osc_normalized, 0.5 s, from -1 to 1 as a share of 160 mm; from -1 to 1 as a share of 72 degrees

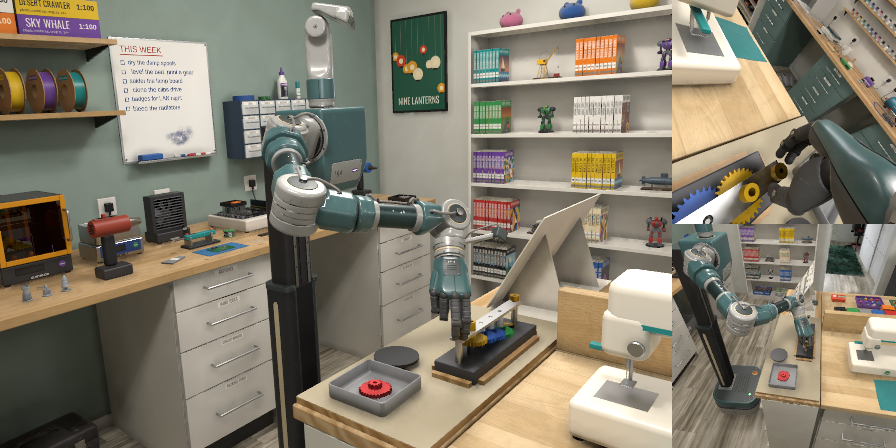R 543 -229 115, -1 0 -100, 48 -88 0, 32, tips 15 23 124, 24 70 125, 6 70 125, -10 40 63, -21 39 56. Base. Camera 990 -1192 550, -59 78 -20, 80 60 -5

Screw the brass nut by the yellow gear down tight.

[0.002, -0.004, 0.029, 0.007, 0.006, 0.673, 0.33, 0.000, 0.000, 0.000, 0.000, 0.000, 0.000, 0.000, 0.000, 0.000, 0.001, 0.002, 0.016, 0.002, -0.002, 0.021, 0.000, 0.000, 0.000]
